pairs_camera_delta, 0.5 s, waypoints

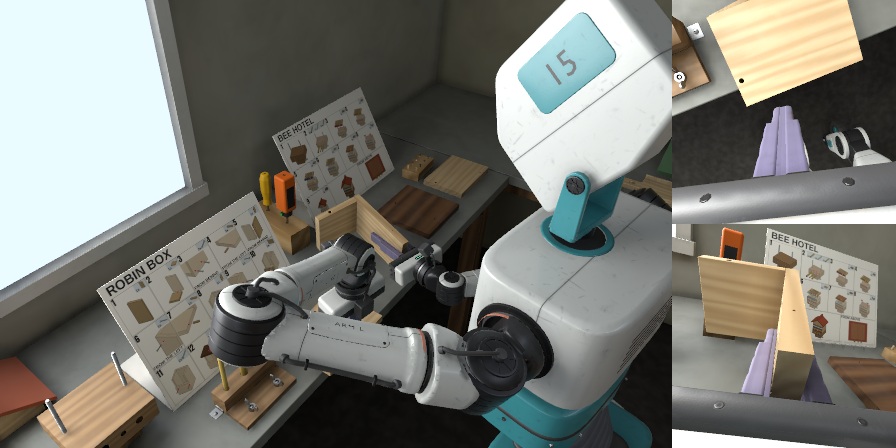R 113 30 1394, -56 -45 69, 82 -43 38, 18. L 32 231 1121, 1 69 73, 77 -47 43, 0. Base. Camera 985, -1 -79 -61

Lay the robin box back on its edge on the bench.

R: position x=-10 y=-11 z=+45 rotation rx=-10.0 ry=+1.0 rz=+1.0 grip=-18 | L: position x=+0 y=+0 z=+0 grip=+1 | base forward=+0 left=+0 turn_left=+0.0
